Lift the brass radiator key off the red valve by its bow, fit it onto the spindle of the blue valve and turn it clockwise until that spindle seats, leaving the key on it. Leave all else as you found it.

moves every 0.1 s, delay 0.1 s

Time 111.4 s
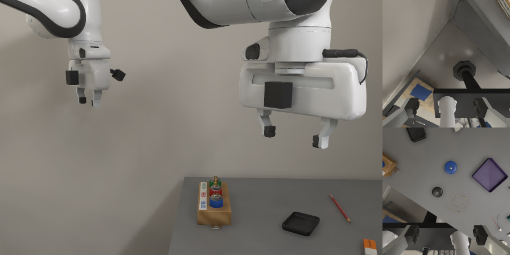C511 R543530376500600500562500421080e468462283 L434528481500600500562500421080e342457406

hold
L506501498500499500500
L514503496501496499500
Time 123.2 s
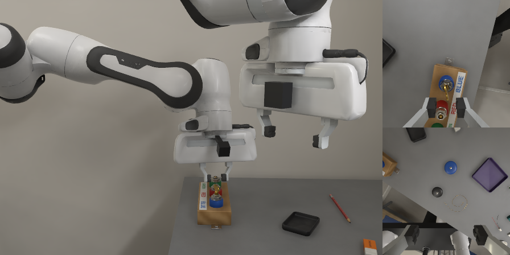C511 R543530376500600500562500421080e468462283 L519569446504597475401500487028e399501446

L499464503
L500473501
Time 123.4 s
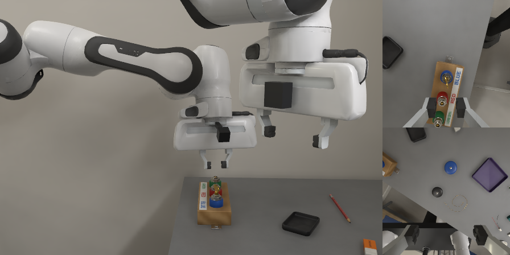C511 R543530376500600500562500421080e468462283 L519561447504597475401500487028e398499445

L500486500
L500495500
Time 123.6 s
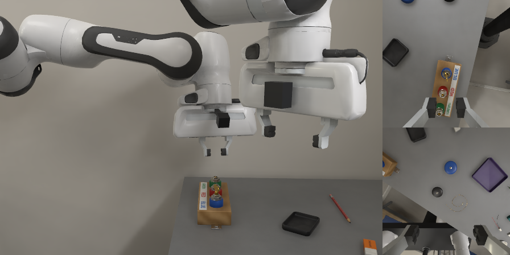C511 R543530376500600500562500421080e468462283 L519554448504597475401500487028e398498444

hold
hold
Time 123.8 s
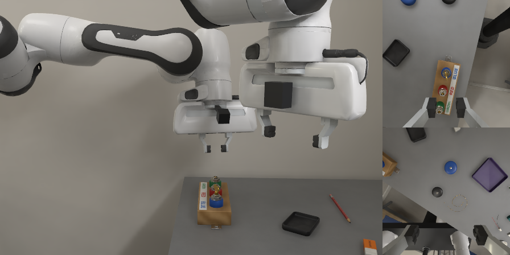C511 R543530376500600500562500421080e468462283 L519553448504597475401500487028e398497444

hold
hold
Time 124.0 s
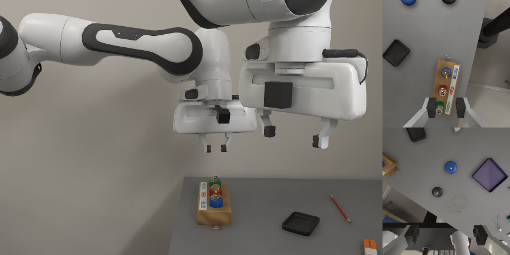C511 R543530377500600500562500421080e468462283 L519553448503597475401500487028e398497443

hold
hold
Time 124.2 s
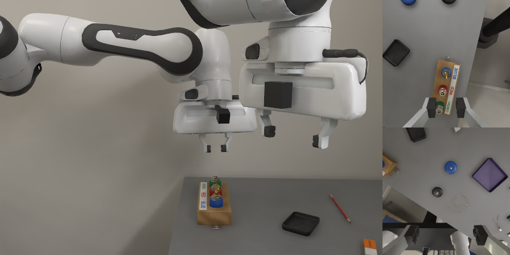C511 R543530377500600500562500421080e468462283 L519553448503597475401500487028e398497443

hold
hold
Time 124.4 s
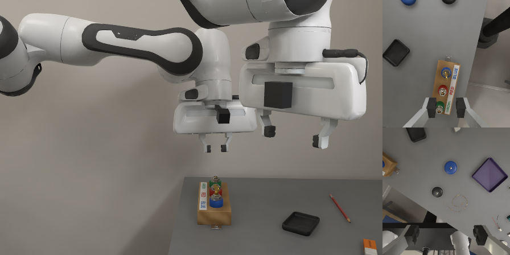C511 R543530377500600500562500421080e468462283 L519553448503597475401500487028e398497444

hold
hold
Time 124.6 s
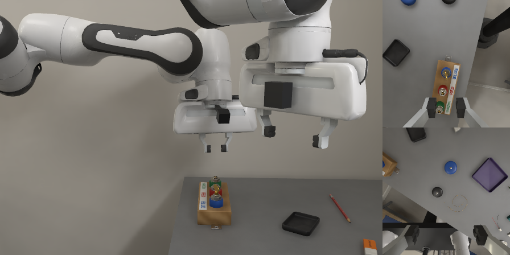C511 R543530377500600500562500421080e468462283 L519553448503597475401500487028e398497444

done
